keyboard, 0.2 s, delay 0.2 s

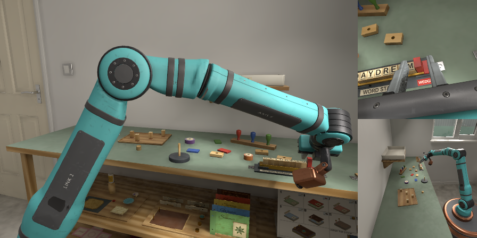R 460 290 748, 24 65 72, 95 0 -31, 34. Base. Camera 1163, 0 20 98, 100 1 0

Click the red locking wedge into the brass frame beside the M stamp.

> a3 r35 s10 k7 j2
